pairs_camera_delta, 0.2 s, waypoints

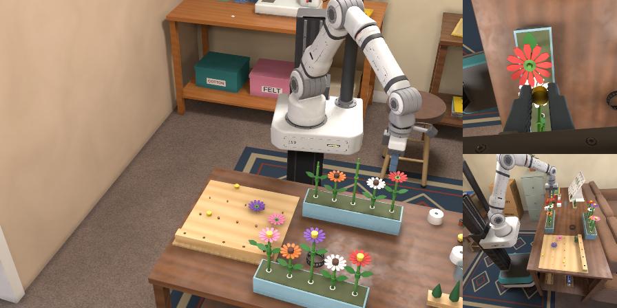R 490 34 1690, 2 81 59, -34 56 -76, 17. Base. Camera 1279, -3 -81 -58

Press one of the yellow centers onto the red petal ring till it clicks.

position x=+21 y=-3 z=+2 rotation rx=+0.1 ry=+0.1 rz=-0.2 grip=-9 | base forward=+0 left=+0 turn_left=+0.0
